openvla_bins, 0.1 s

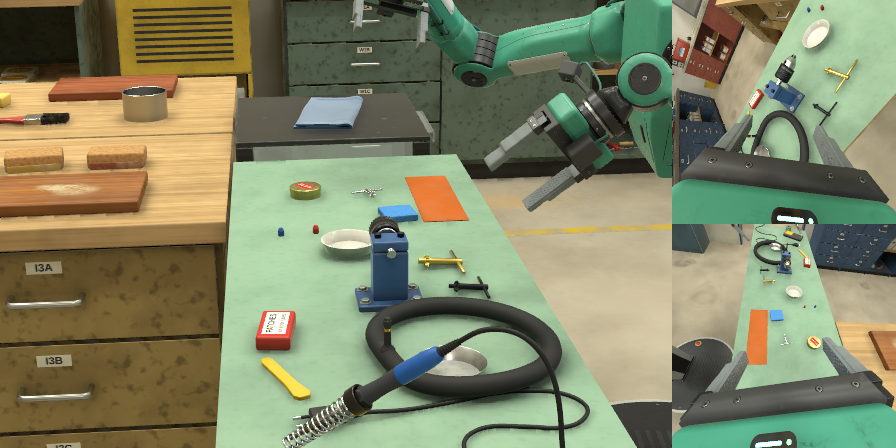R 98 -347 2040, -7 85 -52, -96 -20 -21, 110. L 235 -57 1478, -77 60 24, 59 52 61, 90. Camera 1468, -2 -94 -34

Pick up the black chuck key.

128 128 128 128 128 128 255 126 131 129 116 137 130 209
